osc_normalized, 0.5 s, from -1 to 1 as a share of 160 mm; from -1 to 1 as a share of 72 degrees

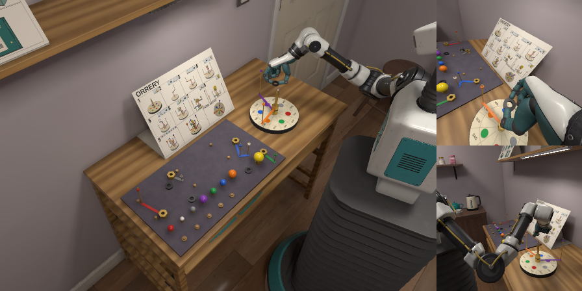R 486 -317 993, -10 36 -93, 96 26 0, 13, tips 17 27 107, 17 65 108, 6 45 63, -10 43 56, -22 42 51. Base. Camera 185 818 1902, 30 -60 -75, -89 -45 0

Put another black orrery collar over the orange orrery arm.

[0.004, 0.004, 0.000, 0.000, 0.000, 0.000, 1.00, 0.000, 0.000, 0.000, 0.000, 0.000, 0.000, 0.000, 0.000, 0.000, 0.000, 0.000, 0.000, 0.000, 0.000, 0.000, -0.015, -0.014, -0.035]
